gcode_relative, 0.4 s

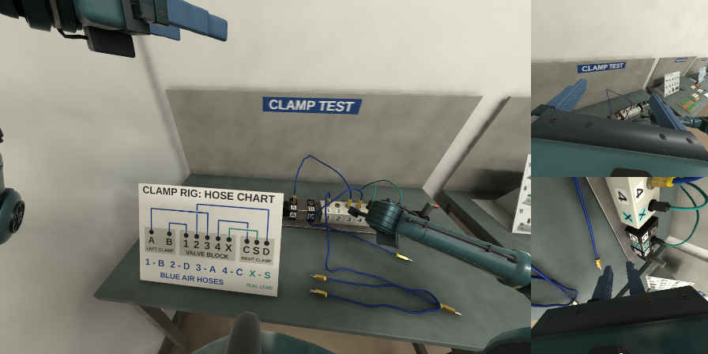R 434 -434 118, 31 -63 -72, 75 -30 59, 24. L 441 66 602, 67 -72 -18, -74 -68 -3, 110. Base. Camera 117 -8 579, 81 -7 -58, -9 -100 0

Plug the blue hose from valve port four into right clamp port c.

T1 G91 G1 X-19.5 Y-3.9 Z-37.9 A-6.0 B27.4 C10.6 S24.2
